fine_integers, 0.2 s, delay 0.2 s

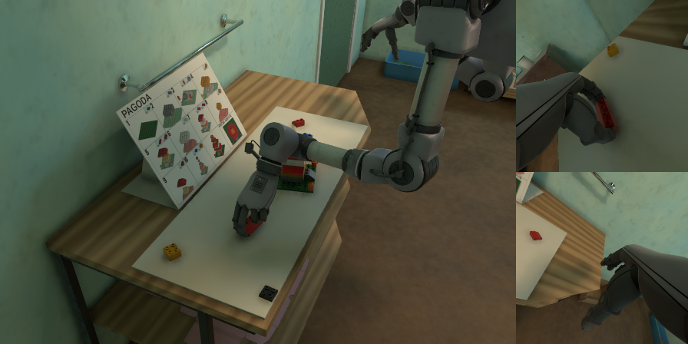R 401 -303 993, 1 -10 -100, 100 1 1, 96, tips 15 -12 123, 26 105 124, 5 106 125, -16 106 122, -40 102 103. L 339 429 787, 0 0 -100, 12 -99 0, 58, tips 15 -12 124, 24 -84 126, 5 -85 125, -11 -40 60, -27 -38 55. Base. Camera -239 1089 1583, 52 -62 -59, -77 -64 0
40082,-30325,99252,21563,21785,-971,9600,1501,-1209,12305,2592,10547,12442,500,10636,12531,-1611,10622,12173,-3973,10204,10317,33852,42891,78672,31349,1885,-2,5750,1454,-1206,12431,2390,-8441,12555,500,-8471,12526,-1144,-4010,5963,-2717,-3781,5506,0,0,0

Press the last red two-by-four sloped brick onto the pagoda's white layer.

40085,-30319,99254,21563,21785,-970,9600,1499,-1201,12307,2592,10539,12445,500,10631,12533,-1610,10615,12175,-3972,10200,10320,34464,41018,83427,31354,-1810,4,4295,1779,-4491,11693,2291,-6603,12348,500,-6684,12130,-1153,-4176,5653,-2721,-3893,5229,1,5,1
